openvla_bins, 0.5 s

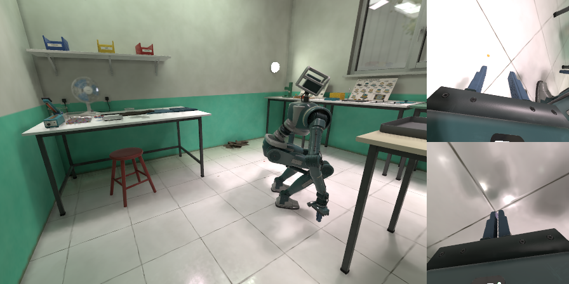R 771 570 1370, 3 96 29, -23 -28 93, 5. L 930 275 2052, 31 89 -34, -35 -22 -91, 47. Base. Camera 1039, -2 -96 -29

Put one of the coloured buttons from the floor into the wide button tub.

128 128 128 128 128 128 16 159 193 111 233 186 169 69 128 128 128
